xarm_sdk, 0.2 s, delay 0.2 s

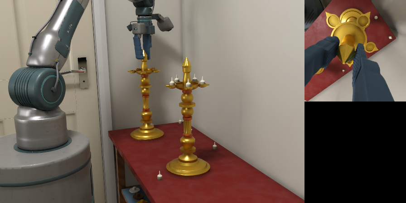R 531 378 361, 0 0 -100, 89 45 0, 29. Base. Camera -44 -1101 520, 37 90 -22, 92 -38 -3
arm.set_servo_cartesian([530.9, 378.4, 360.9, 179.9, 0.2, 116.9])
arm.set_gripper_position(277)
base.move(0.0, 0.0, 0.0)

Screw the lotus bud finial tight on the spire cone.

arm.set_servo_cartesian([531.8, 376.9, 361.4, 180.0, -0.2, 111.8])
arm.set_gripper_position(3)
base.move(0.2, -0.1, 0.0)
